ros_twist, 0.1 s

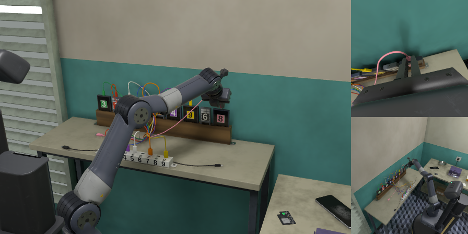R 697 -303 1028, 71 -2 -70, -3 -100 0, 10. Base. Camera -868 -686 1639, 87 32 -38, 34 -94 -2

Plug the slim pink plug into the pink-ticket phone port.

twist: {linear: {x: 0.008, y: -0.001, z: -0.047}, angular: {x: 0.02, y: 0.08, z: 0.00}}
gripper: {position: 0.000}
cmd_vel: {linear: {x: 0.000, y: 0.000}, angular: {z: 0.00}}
